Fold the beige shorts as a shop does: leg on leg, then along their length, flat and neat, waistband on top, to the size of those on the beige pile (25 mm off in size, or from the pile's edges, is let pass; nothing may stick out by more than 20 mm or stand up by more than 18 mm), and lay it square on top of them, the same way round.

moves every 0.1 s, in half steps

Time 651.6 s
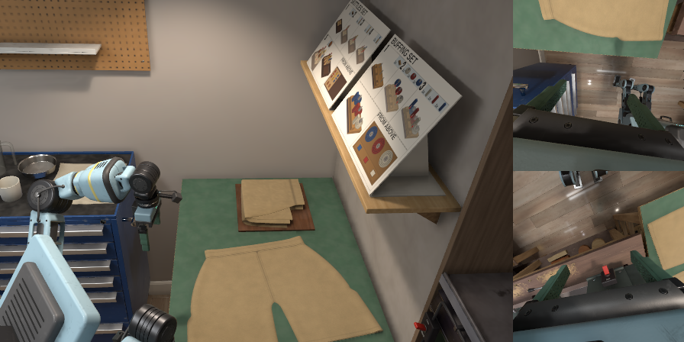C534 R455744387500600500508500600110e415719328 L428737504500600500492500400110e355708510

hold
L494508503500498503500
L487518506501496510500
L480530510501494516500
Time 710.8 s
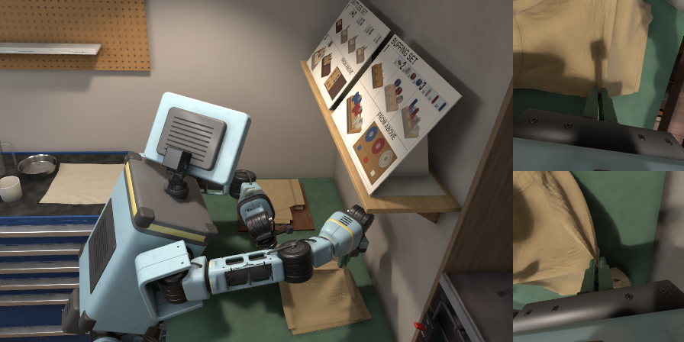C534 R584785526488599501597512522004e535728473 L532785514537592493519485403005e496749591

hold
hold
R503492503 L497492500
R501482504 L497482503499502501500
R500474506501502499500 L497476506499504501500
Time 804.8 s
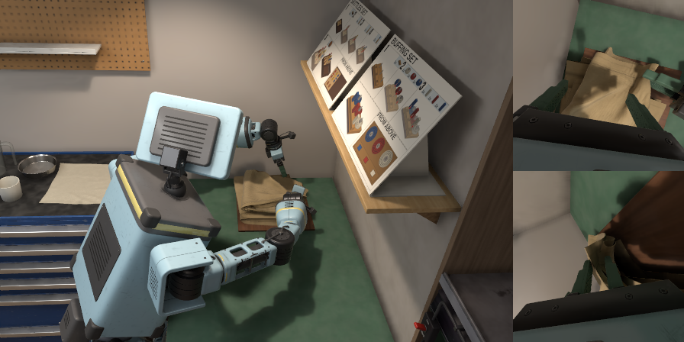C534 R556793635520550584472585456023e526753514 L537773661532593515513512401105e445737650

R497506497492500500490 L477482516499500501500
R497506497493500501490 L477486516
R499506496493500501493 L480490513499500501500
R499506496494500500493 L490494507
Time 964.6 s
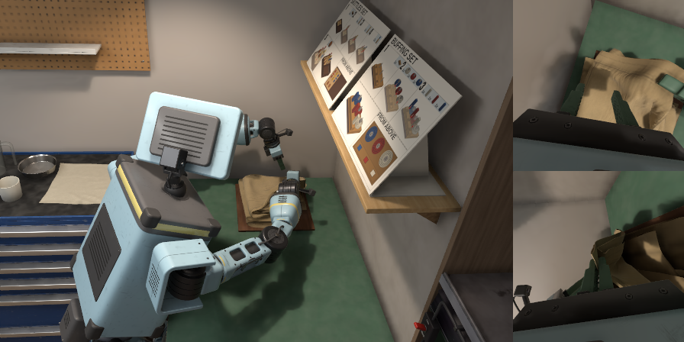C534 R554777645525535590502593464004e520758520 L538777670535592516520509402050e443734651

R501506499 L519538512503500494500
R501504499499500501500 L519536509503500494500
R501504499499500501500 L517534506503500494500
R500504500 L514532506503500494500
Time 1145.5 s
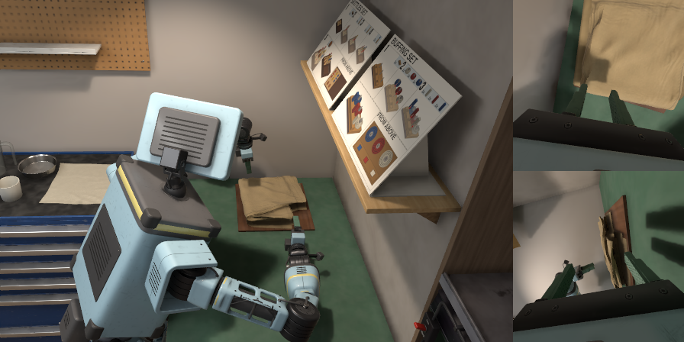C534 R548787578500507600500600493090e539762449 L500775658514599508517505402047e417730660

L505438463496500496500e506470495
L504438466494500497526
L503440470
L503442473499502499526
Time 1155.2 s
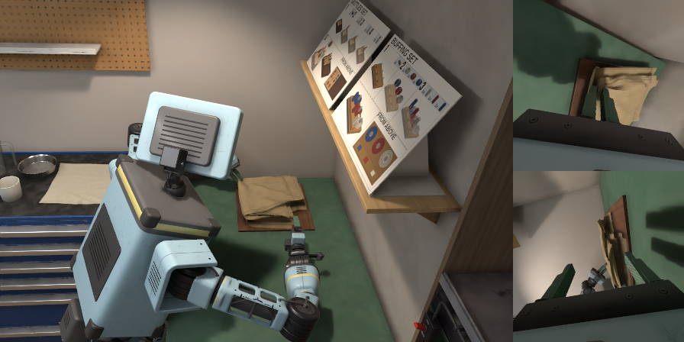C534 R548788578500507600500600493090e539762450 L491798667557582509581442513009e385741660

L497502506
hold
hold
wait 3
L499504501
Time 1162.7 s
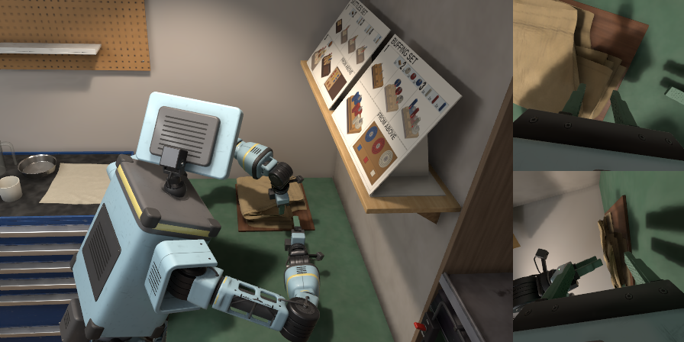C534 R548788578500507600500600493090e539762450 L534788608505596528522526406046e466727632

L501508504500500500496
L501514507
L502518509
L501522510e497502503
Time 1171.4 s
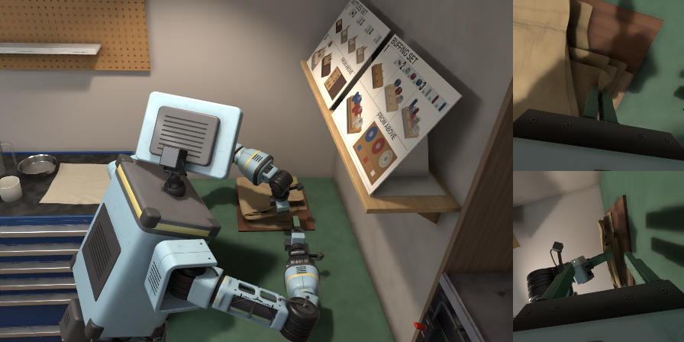C534 R548788578500507600500600493090e539762450 L535799611505596528522526406005e466733632

L508500500500500500495
L510500502
L510500502
L508500503
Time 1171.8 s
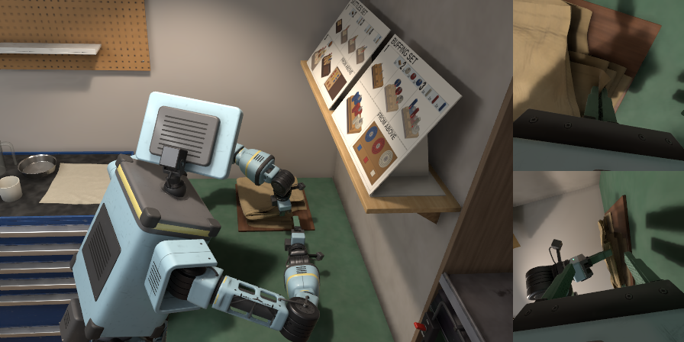C534 R548787578500507600500600493090e539762450 L537799612505596528522526406003e467733631

L508500503
L507500502
hold
hold
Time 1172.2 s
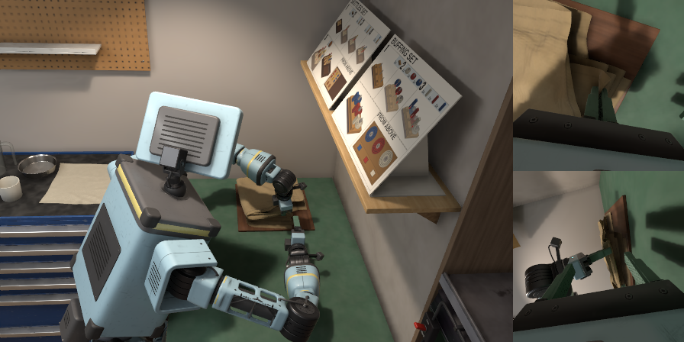C534 R548788578500507600500600493090e539762450 L538799612505596528522526406003e468733630

hold
L503500500
L504500502
L507502502
L507502502
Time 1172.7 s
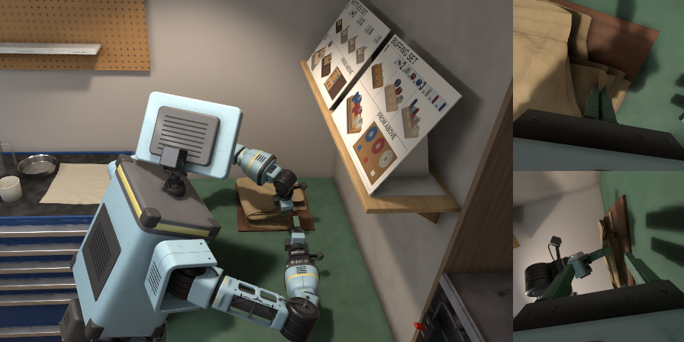C534 R548787578500507600500600493090e539762450 L539799612505596528522526406003e468733630

L508500500
L508500500
L507502502
L504502502
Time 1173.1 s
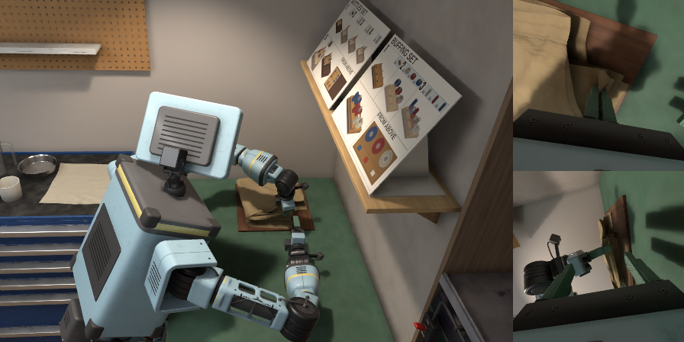C534 R548788578500507600500600493090e539762450 L540799612505596528522526406003e469734629

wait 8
L501502499
L501504499500500500511
L503506494497500500500
L502504490496502498515
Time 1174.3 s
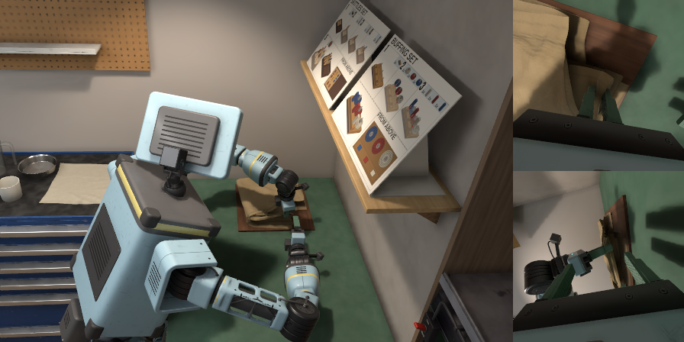C534 R548788578500507600500600493090e539762450 L541800612505596527522525406014e469734628

L501500489493502498500
L499500487492500500500
L499500484490500498500
L499498482492502497500
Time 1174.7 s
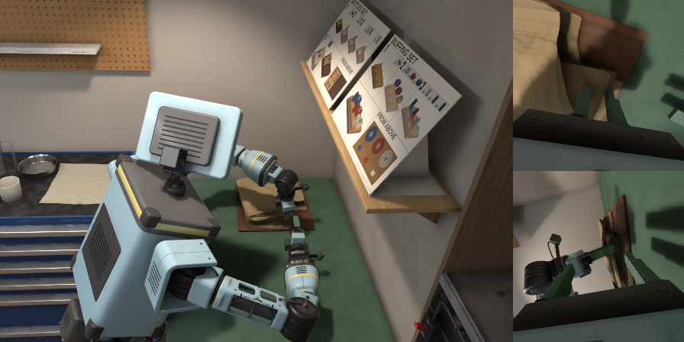C534 R548788578500507600500600493090e539762450 L541800609506598521522519404026e469735629

L498492483490502498500
L497486484492502500500
L495482491493502498500e490484509
L493480495493502495500e488484514
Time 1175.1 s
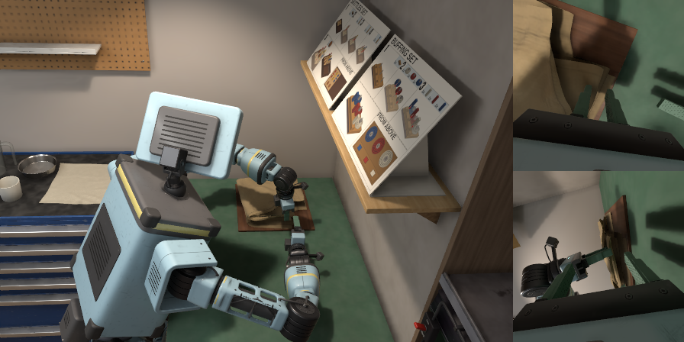C534 R548787578500507600500600493090e539762450 L540798606508599515520513403026e467734631

L493476498493502495500
L492472500492504497500
L489464502492504497500
L486462502493504495500
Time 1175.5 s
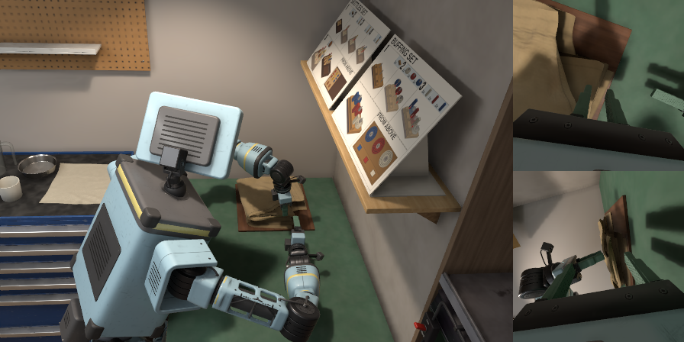C534 R548788578500507600500600493090e539762450 L538791606512599509519507402026e464731635

L486460505494502497500
L484460509494502497500
L484460515494502497500
L484462518496502498500
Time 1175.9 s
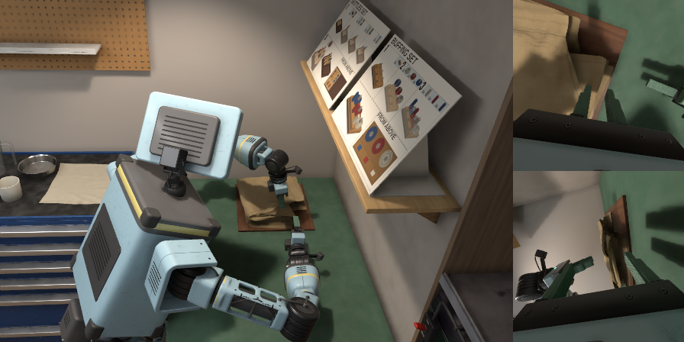C534 R548788578500507600500600493090e539762450 L535782608515599505517502401026e458728639

L485466516496502498500
L487472515
L489476515e485486511
Re500502500 L491482514e487484506
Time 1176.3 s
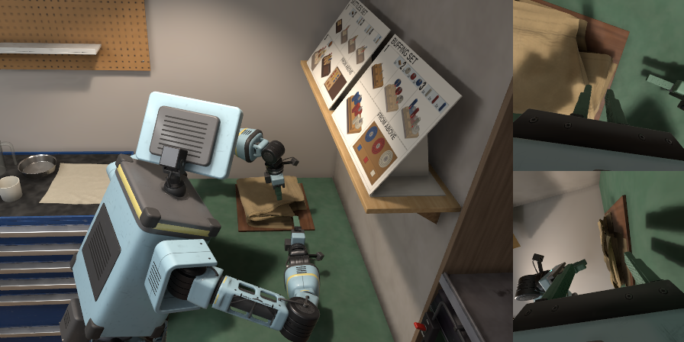C534 R548788578500507600500600493090e539761450 L532776611516599503516500401026e454726642

L494490508
hold
hold
hold
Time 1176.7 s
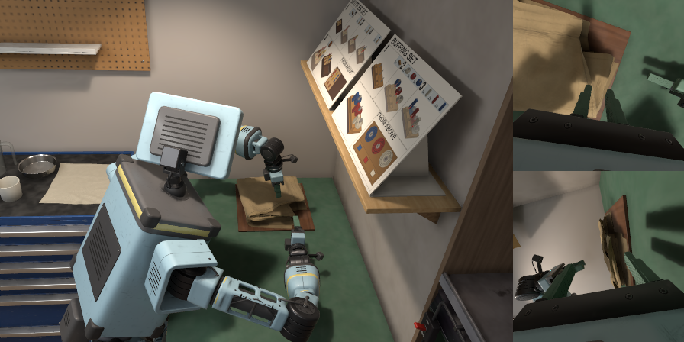C534 R548787578500507600500600493090e539762450 L531774612516599503516500401026e453724643

L502510509499500499493
L506518519496500498486
L510526529496500498500
L510532532496502498496
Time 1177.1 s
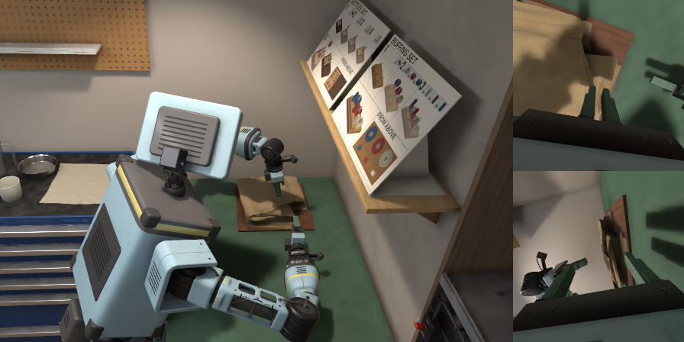C534 R548788578500507600500600493090e539762450 L532778616517599501516498401012e452727644

L510540532496502498500
L510542529
L507546523499500499500
L505548517499500499500
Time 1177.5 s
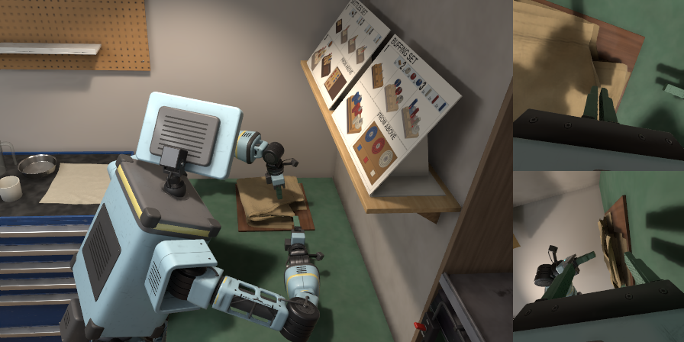C534 R548788578500507600500600493090e539762450 L534787622518598498515496401005e452733646

L502546511499500499500
L501542504
L501536501e500510500
L501528501
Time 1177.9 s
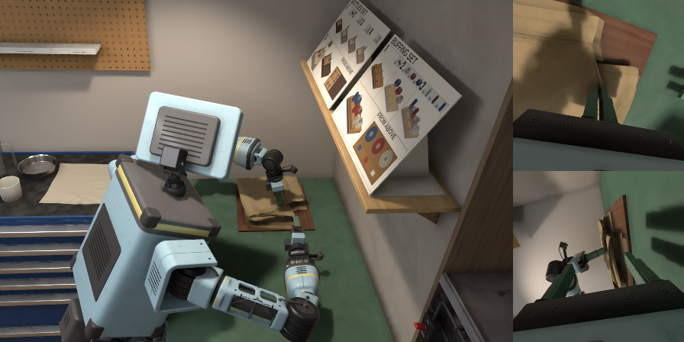C534 R548787578500507600500600493090e539762450 L535796624518598498515495401005e451737646

L503516500
L503510497
L504504496
L506502497
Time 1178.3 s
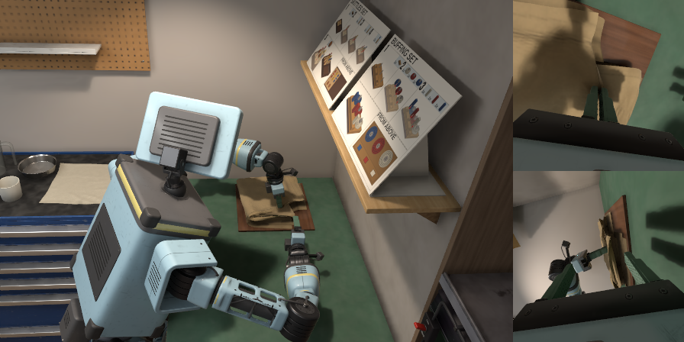C534 R548788578500507600500600493090e539762450 L535799624518598498515495401005e452738646

L506502497
L506502497
L504504499
L501506499
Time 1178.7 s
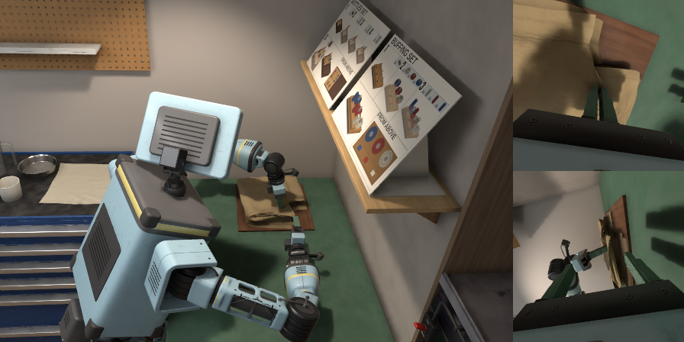C534 R548788578500507600500600493090e539762450 L536799623518598498515495401005e453738645

L501504499
hold
hold
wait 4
L503490500
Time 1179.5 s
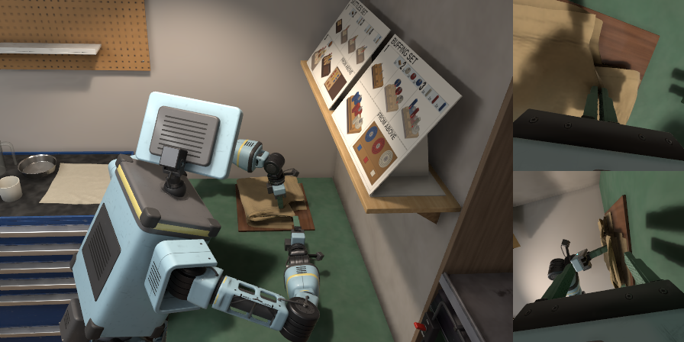C534 R548788578500507600500600493090e539762450 L536799623518598498515495401005e453738645

L503476500
L501466501
L504464504
L513464515500500497500
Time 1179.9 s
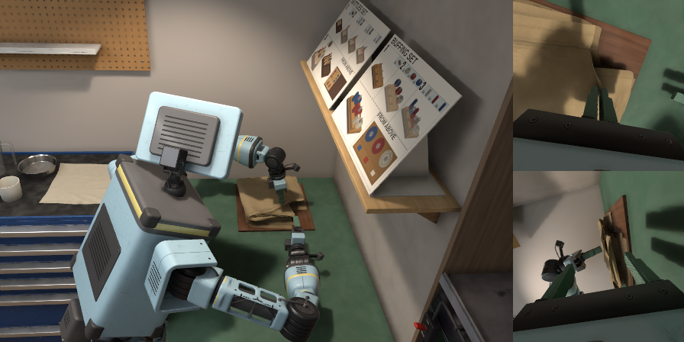C534 R548787578500507600500600493090e539762450 L537792624519598498515495401005e453736645

L524470524
L530492530500500497500
L530514530502500496500
L519528521
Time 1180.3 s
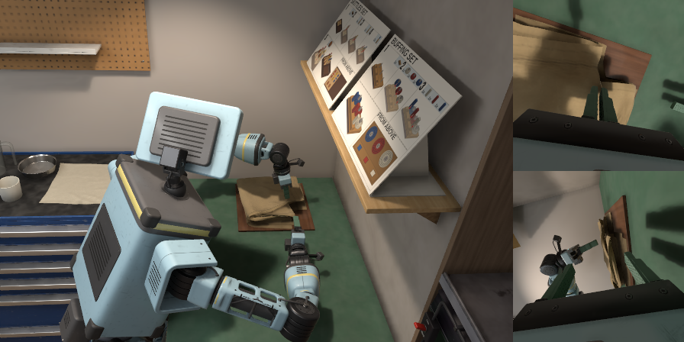C534 R548788578500507600500600493090e539762450 L543791630521598498515495401005e456736643

L508532509e503510497
L503534503e501508499
L501530499
L501520499
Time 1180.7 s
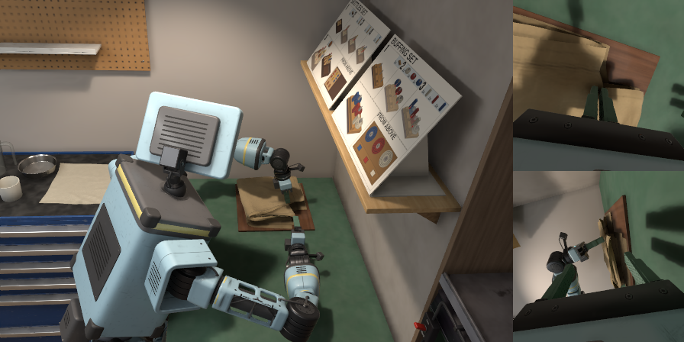C534 R548788578500507600500600493090e539762450 L544798630521598498515495401005e457738642

L504510499
hold
L504502499
L506502500
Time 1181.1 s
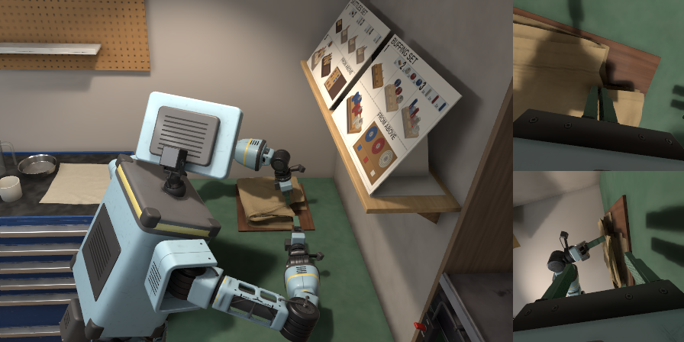C534 R548787578500507600500600493090e539762450 L545799630521598499515495401005e457739642

hold
L503502500
L501504499
L501504499
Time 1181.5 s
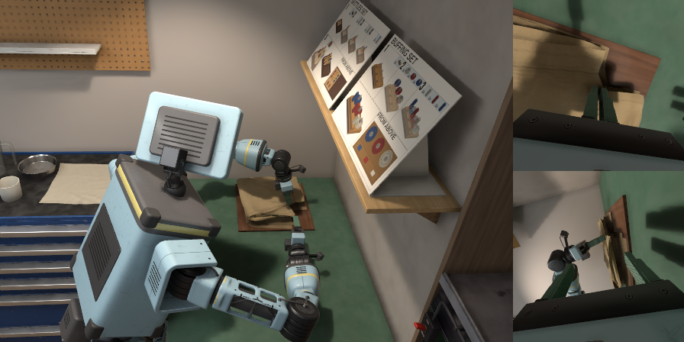C534 R548788578500507600500600493090e539762450 L545799630521598499515495401005e458739641

hold
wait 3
L500488500
L501474501
L503466503
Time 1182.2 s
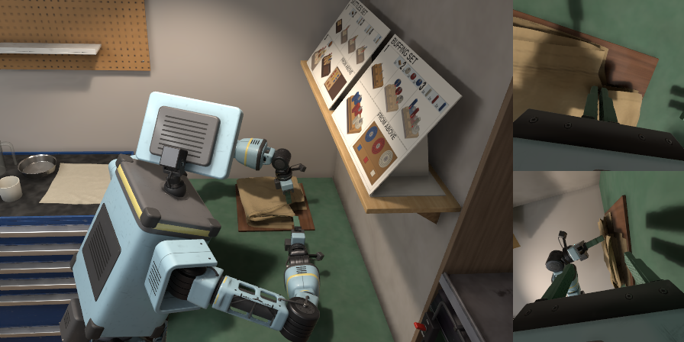C534 R548788578500507600500600493090e539762450 L545797630521598499515495401005e458738641

L508466506
L519470515500500497500
L529478525
L534496531500500494500
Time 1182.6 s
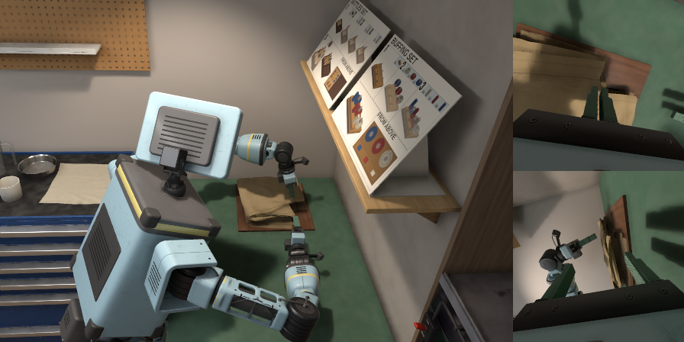C534 R548787578500507600500600493090e539762450 L549790633523597498515495401005e460736639

L534514529
L523528520
L511534506
L504534502
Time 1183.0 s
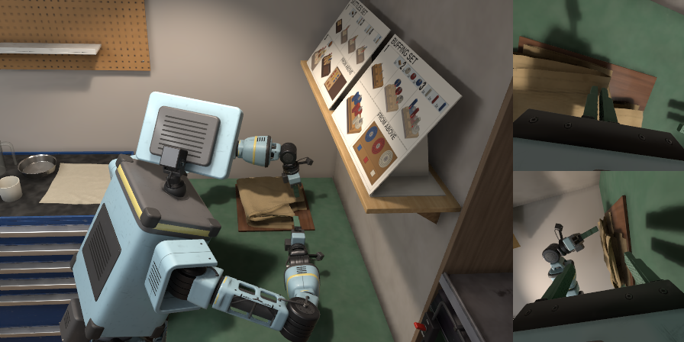C534 R548788578500507600500600493090e539762450 L554795638524597498515495401005e464740635

L501530501
L501520501
L503508500
L506502500
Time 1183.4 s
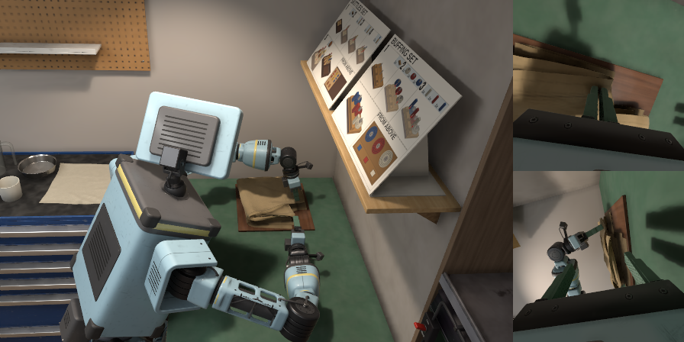C534 R548788578500507600500600493090e539762450 L554800638525597499515495401005e464742635

L506502500
L507504499
hold
L504504499
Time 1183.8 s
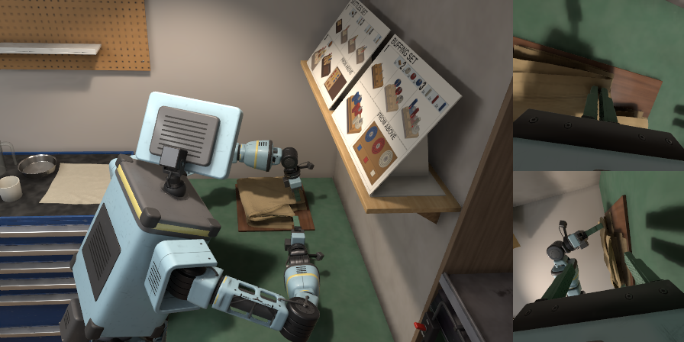C534 R548787578500507600500600493090e539762450 L555800638525597499515495401005e466742633

L504504499
hold
hold
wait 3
L500492500
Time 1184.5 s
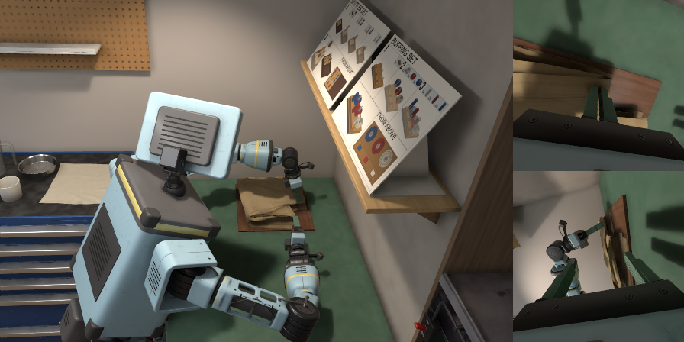C534 R548787578500507600500600493090e539762450 L556800637524597499515495401005e466742633

L499480499e494482505
L494470497
L490464495
L486464494
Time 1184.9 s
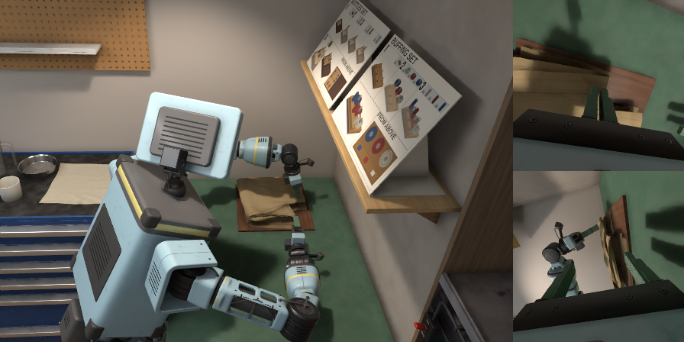C534 R548787578500507600500600493090e539762450 L555794637525597499515495401005e465738634

L485468492
L481476491
L477484486
L468490483501500501500
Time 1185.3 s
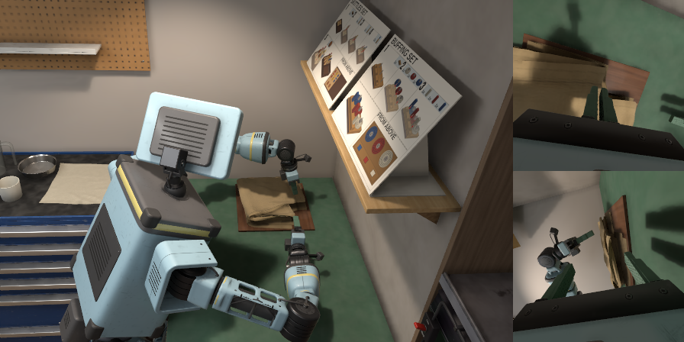C534 R548788578500507600500600493090e539762450 L551789634525597499515495401005e461735638

L460492477501500504500
L452494471e468488527
L446494468500500506500e466484525
L444496468501500507500
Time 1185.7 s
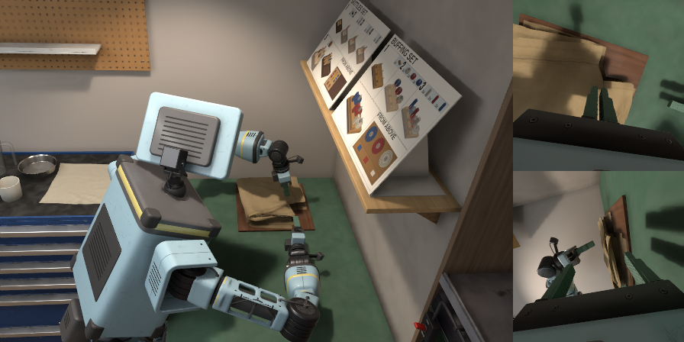C534 R548788578500507600500600493090e539762450 L542787629523597500515496401005e454733644

L444498468501498507500
L444500468501498507500
L444502468500500506500
L442504466500500506500e474494516
